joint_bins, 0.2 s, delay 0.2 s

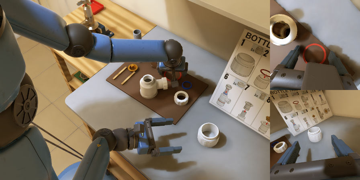R joints -44 -18 88 -83 -67 -73, 422 -167 85, 87 -42 -24, -44 -90 0, 94. L joints -22 35 36 -24 -64 76, 634 82 26, 28 28 -92, 71 -70 0, 87. Torso joints 758. Camera 135 -481 884, 30 54 -79, 81 -58 -9

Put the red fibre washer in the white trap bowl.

128 128 128 128 128 128 255 128 128 128 129 128 128 182 128
